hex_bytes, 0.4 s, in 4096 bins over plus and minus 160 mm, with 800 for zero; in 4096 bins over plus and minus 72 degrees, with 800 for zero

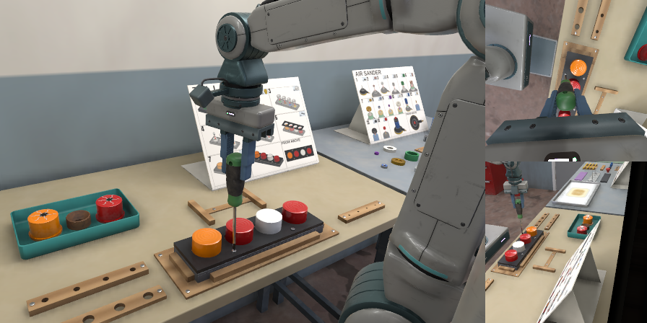R 6 274 601, 0 100 0, -80 0 60, 31. Base. Camera 1351, 2 40 92, 100 -6 0

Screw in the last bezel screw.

8087E78588027FE490CE3800800800
